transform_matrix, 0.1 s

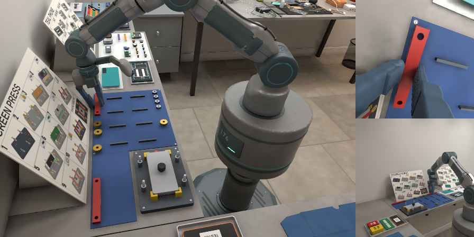R 571 -328 12, -14 5 -99, -95 28 15, 19. Base. Camera 754 540 657, -41 -65 -64, -87 49 6
matrix: -0.284 -0.948 -0.144 0.571 -0.959 0.280 0.049 -0.328 -0.006 0.152 -0.988 0.012; gripper: 0.019
base: 0.000 0.000 0.000

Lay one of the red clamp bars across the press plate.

matrix: -0.284 -0.948 -0.142 0.571 -0.959 0.280 0.048 -0.328 -0.006 0.150 -0.989 0.010; gripper: 0.011
